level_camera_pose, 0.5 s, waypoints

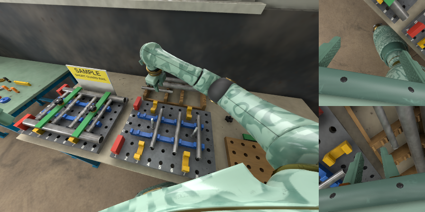R -2 387 454, 14 96 23, 48 -27 83, 32. L -393 197 108, 1 100 0, 97 -1 26, 110. Base. Head -15 51. Camera 523, 0 77 63, 100 0 0
R500597363514596523548473583032 L402549277501600500597499526110 B500500500 E500500

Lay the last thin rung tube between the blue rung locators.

R494602377508593535521464591032
